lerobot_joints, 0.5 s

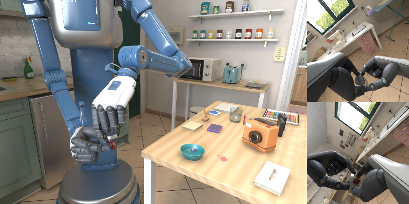R joints -3 -6 -24 75 1 18 84, 672 141 912, 49 87 4, 87 -49 0, 15, tips 21 42 176, 22 92 178, 9 64 89, -14 61 79, -31 59 72. L joints 22 34 -38 106 37 -65 5, 676 147 949, 0 2 -100, -80 60 1, 22, tips 22 -37 176, 21 -95 178, 9 -64 89, -14 -60 79, -31 -60 72. Torso joints 601. Camera 1284 186 1239, -95 16 -28, 16 99 1
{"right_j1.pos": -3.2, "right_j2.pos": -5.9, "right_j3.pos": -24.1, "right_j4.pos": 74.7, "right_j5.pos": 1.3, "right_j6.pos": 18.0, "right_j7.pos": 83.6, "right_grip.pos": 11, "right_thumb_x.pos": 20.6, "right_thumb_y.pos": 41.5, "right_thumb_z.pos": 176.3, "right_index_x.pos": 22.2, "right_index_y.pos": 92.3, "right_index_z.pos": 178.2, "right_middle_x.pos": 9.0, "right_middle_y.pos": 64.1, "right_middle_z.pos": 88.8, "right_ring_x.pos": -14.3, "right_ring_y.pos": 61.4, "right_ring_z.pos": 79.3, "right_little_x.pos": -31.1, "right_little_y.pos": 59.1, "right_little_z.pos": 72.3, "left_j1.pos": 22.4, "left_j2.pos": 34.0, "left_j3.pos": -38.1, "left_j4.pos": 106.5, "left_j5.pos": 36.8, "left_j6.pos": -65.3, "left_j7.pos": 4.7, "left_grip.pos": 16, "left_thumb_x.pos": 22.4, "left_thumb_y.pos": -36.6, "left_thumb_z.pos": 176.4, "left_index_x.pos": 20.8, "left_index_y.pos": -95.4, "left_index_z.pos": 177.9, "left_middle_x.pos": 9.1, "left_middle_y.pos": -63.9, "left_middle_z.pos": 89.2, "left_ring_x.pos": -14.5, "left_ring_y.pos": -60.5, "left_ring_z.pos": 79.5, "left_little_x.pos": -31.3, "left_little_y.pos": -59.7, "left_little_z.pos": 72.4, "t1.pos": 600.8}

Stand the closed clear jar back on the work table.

{"right_j1.pos": -3.1, "right_j2.pos": -5.8, "right_j3.pos": -24.2, "right_j4.pos": 74.8, "right_j5.pos": 1.3, "right_j6.pos": 17.9, "right_j7.pos": 83.6, "right_grip.pos": 0, "right_thumb_x.pos": 22.8, "right_thumb_y.pos": 68.6, "right_thumb_z.pos": 167.4, "right_index_x.pos": 26.2, "right_index_y.pos": 64.5, "right_index_z.pos": 169.1, "right_middle_x.pos": 9.0, "right_middle_y.pos": 63.7, "right_middle_z.pos": 89.3, "right_ring_x.pos": -14.6, "right_ring_y.pos": 61.1, "right_ring_z.pos": 79.1, "right_little_x.pos": -30.3, "right_little_y.pos": 58.8, "right_little_z.pos": 73.0, "left_j1.pos": 32.8, "left_j2.pos": 36.9, "left_j3.pos": -44.6, "left_j4.pos": 94.4, "left_j5.pos": 72.3, "left_j6.pos": -65.7, "left_j7.pos": -42.4, "left_grip.pos": 5, "left_thumb_x.pos": 23.4, "left_thumb_y.pos": -63.9, "left_thumb_z.pos": 168.6, "left_index_x.pos": 25.5, "left_index_y.pos": -67.5, "left_index_z.pos": 169.0, "left_middle_x.pos": 9.1, "left_middle_y.pos": -64.0, "left_middle_z.pos": 89.2, "left_ring_x.pos": -14.2, "left_ring_y.pos": -60.3, "left_ring_z.pos": 79.4, "left_little_x.pos": -30.3, "left_little_y.pos": -58.9, "left_little_z.pos": 72.4, "t1.pos": 600.8}
